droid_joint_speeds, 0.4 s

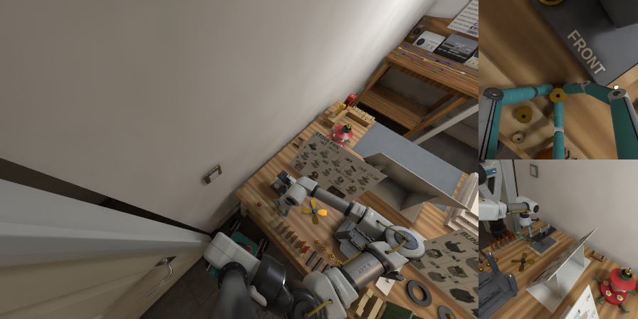R joints 99 37 -112 118 -96 71 -14, 386 -76 15, 1 0 -100, 10 -100 0, 19, tips 0 -15 199, 13 7 199, -14 9 200. Torso joints 319. Base. Camera 83 28 1026, 39 26 -88, 54 -84 0

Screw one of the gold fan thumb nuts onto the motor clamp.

[0.18, 0.05, 0.10, 0.05, 0.22, 0.12, -0.19, 0.98, 0.000, 0.000, 0.000, 0.000, 0.000, 0.000, 0.000, 0.000, 0.000, -0.005, 0.000, 0.000, 0.000]
